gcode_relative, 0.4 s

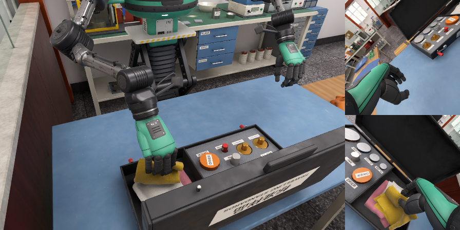R 606 -248 108, -10 -2 -99, 98 15 -11, 0, tips 16 45 121, 19 60 126, 4 58 125, -13 52 122, -28 54 109. L 449 295 144, 1 0 -100, -99 15 -1, 24, tips 15 -27 124, 21 -67 126, 4 -66 125, -13 -67 122, -28 -68 109. Base. Camera 953 -377 546, -72 33 -61, 41 91 1

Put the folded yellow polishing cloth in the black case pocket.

T1 G91 G1 X21.6 Y0.2 Z-13.0
T2 G91 G1 X0.0 Y0.0 Z0.0 A0.0 B0.0 C0.0 S24.4
